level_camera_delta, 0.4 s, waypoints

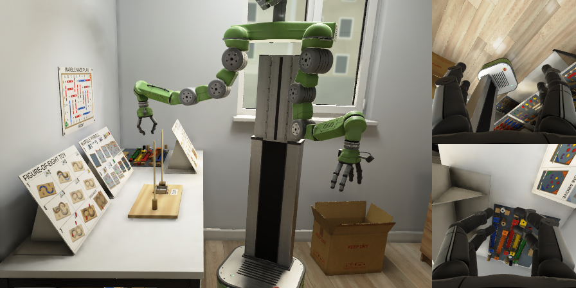R -389 356 1841, 14 99 3, -96 14 -25, 33, tips 18 -25 147, 18 25 146, -18 25 147, -18 -25 147. L 555 426 1240, 0 100 0, -77 0 -64, 126, tips 18 74 147, 18 -74 147, -18 -74 147, -18 74 147. Base. Camera 1350, 1 22 98, 100 -4 0

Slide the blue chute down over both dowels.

R500500499500500500500t500500499i500500500m500500499r500500499 L500500499500500500500 B414427513
